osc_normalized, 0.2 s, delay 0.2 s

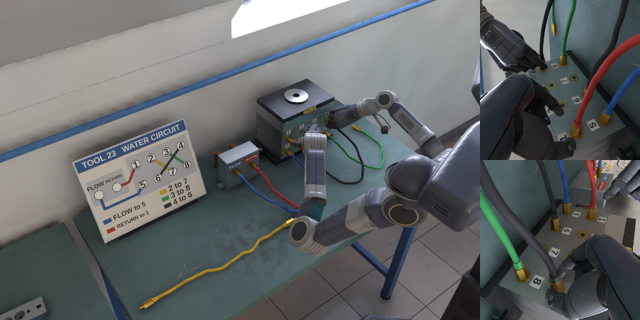R 671 -157 118, 78 -9 -62, 2 99 -12, 6, tips 17 34 124, 16 66 126, 7 45 63, -10 43 55, -22 42 51. L 624 46 147, 81 7 -58, -1 99 12, 19, tips 15 -23 124, 15 -71 125, 6 -43 74, -10 -41 66, -21 -39 60. Base. Camera -316 967 1220, 61 -43 -67, -57 -82 0

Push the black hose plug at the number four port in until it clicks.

[-0.020, 0.002, -0.001, -0.008, -0.011, 0.014, 0.74, -0.002, 0.001, 0.006, -0.001, -0.008, 0.001, 0.000, 0.000, 0.013, 0.000, -0.009, 0.027, 0.002, -0.006, 0.010, 0.000, 0.000, 0.000, 0.000, 0.000, 0.000, 0.59, 0.000, 0.000, 0.000, 0.000, 0.000, 0.000, 0.000, 0.000, 0.000, 0.000, 0.000, 0.000, 0.000, 0.000, 0.000, 0.000, 0.000, 0.000]
